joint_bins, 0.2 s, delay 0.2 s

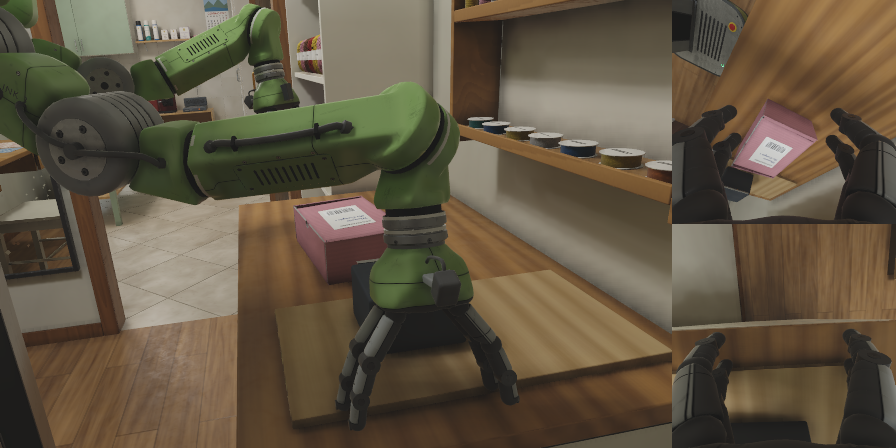R joints 28 -7 51 52 130 112 -56, 452 -459 876, -4 -24 -97, -99 16 0, 126, tips 18 -74 146, 18 74 147, -18 81 144, -18 -73 147. L joints 4 -30 83 60 140 137 -23, 476 177 1008, 10 -18 -98, 88 48 0, 105, tips 18 60 147, 18 -61 146, -18 -61 147, -18 61 147. Torso joints 801. Base. Camera 257 -815 1193, 28 90 -32, 95 -32 -6

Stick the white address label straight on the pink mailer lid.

130 126 147 126 115 150 110 255 128 128 128 128 128 128 128 127 129 128 128 128 128 128 128 128 128 128 128 212 128 128 128 128 128 128 128 128 128 128 128 128 128 128 128 128
